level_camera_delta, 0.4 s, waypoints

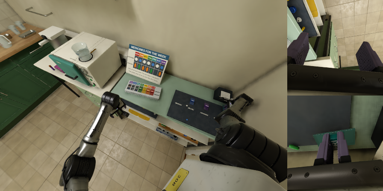R 739 800 328, 0 100 0, 34 0 94, 12. L -180 638 245, 0 100 0, -74 0 -67, 94. Base. Camera 1714, 0 87 50, 100 0 0

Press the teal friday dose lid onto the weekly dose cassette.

R494462502500500499488 L500500500 B501500500
